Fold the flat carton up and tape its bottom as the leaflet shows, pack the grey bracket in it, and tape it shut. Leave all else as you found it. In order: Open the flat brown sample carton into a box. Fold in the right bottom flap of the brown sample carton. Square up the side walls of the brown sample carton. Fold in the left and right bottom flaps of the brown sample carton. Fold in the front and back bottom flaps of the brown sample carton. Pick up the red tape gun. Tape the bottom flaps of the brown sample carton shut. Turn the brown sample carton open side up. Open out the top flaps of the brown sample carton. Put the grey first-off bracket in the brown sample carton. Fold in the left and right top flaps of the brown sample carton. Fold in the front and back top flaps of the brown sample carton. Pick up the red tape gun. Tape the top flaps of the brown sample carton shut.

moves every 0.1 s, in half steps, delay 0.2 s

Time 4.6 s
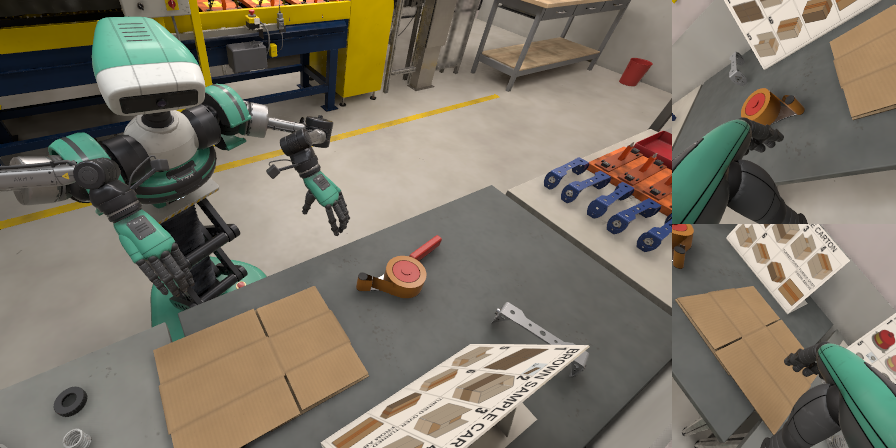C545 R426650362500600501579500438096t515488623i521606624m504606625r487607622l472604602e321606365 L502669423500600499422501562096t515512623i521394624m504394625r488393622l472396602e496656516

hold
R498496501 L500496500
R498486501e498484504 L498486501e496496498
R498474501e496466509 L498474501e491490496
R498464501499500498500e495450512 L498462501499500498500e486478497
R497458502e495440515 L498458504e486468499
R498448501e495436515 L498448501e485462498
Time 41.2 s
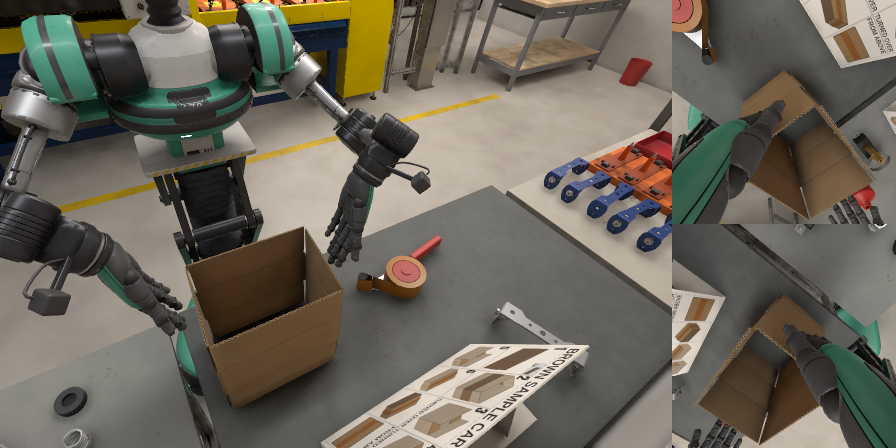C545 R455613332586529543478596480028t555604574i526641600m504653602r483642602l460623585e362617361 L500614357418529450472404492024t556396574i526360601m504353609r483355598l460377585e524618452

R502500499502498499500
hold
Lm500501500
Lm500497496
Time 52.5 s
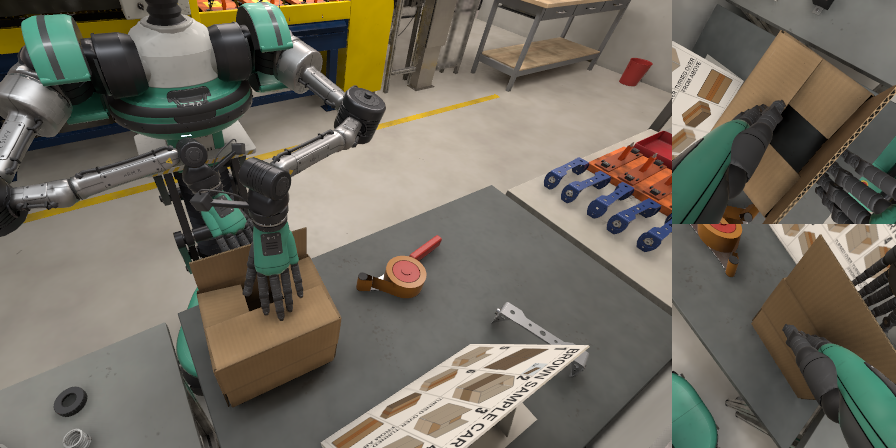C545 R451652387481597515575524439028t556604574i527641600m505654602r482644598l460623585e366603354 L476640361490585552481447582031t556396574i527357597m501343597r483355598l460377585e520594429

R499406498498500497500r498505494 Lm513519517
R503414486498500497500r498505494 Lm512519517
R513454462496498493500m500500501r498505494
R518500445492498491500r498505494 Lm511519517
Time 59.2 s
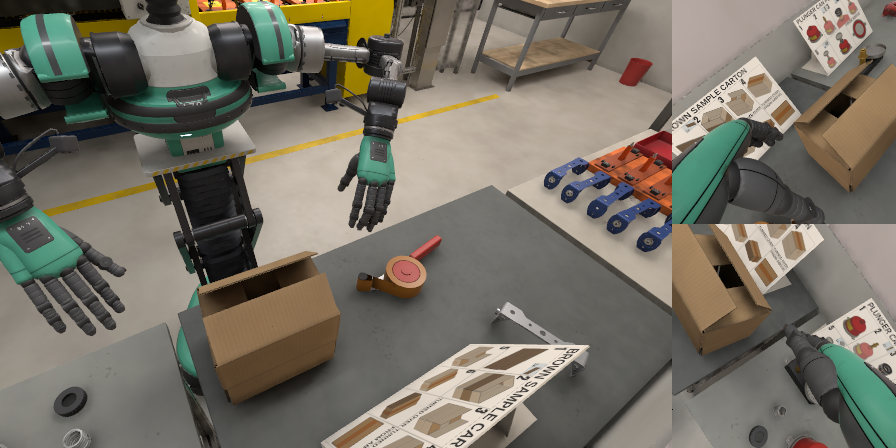C545 R409619332483598512579521442028t556604574i526641600m504653602r483645597l460623585e320582370 L517618385475597497489500599096t524506625i521394624m504392625r487386619l471395601e538584494

B500505517
B501510535
B501515552
B501518563
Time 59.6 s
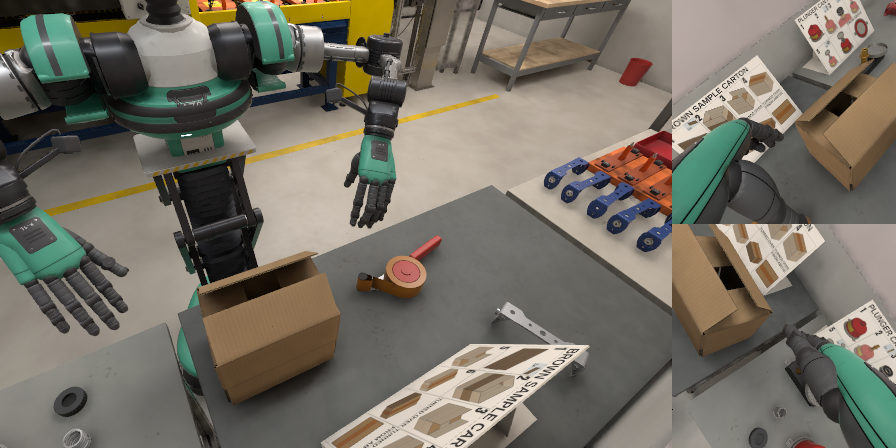C545 R411619332483598512580520444028t556604574i526641600m504653602r483645597l460623585e322582369 L518618387475597497487500599096t516512623i521394624m504394625r487393621l472396602e538584496

B501520567
B501519565
B501516557
B500511543
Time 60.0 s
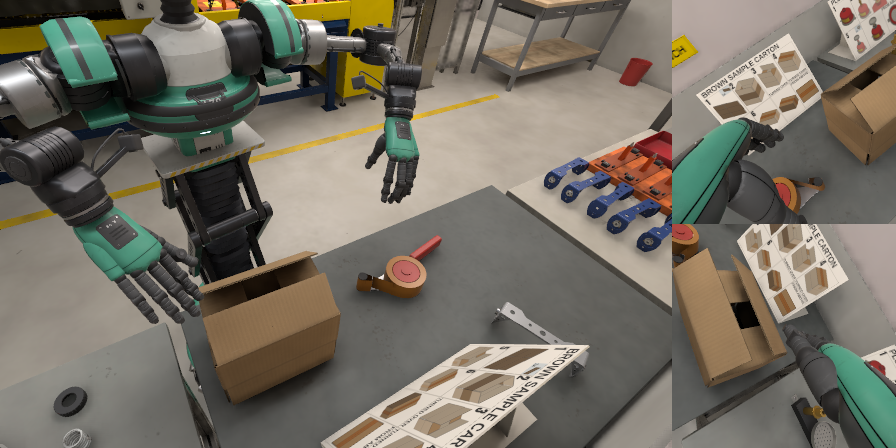C545 R438619336481598509588521457028t556604574i526641600m504653602r483645597l460623585e343582357 L535618408476597493471500596096t515512623i521394624m504394625r487393622l472396602e535584518

B500506524
hold
hold
hold
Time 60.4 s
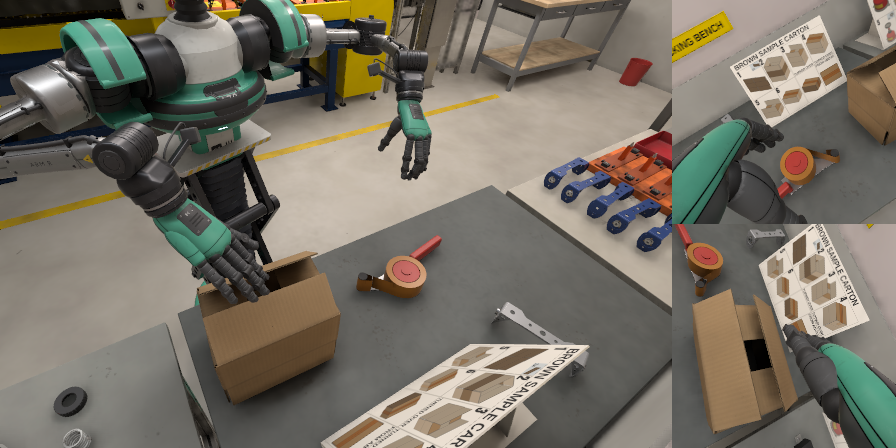C545 R457619342480598506593521469028t556604574i526641600m504653602r483645597l460623585e360582351 L544618425476597490459500591096t515512623i521394624m504394625r487393622l472396602e531584535

hold
hold
hold
hold
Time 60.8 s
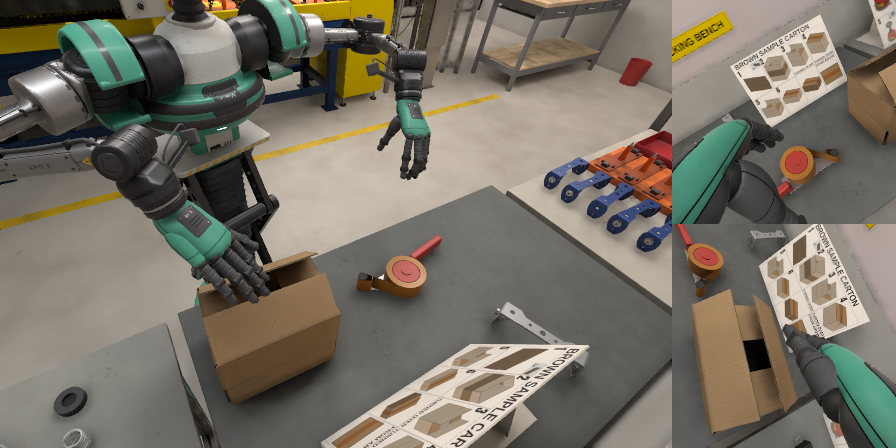C545 R457619341480598506593521469028t556604574i526641600m504653602r483645597l460623585e360582351 L544618425477597490459500591096t515512623i521394624m504394625r487393622l472396602e531584535

hold
hold
hold
L540516488t500492501i500503501m500505500r500503500l500502501
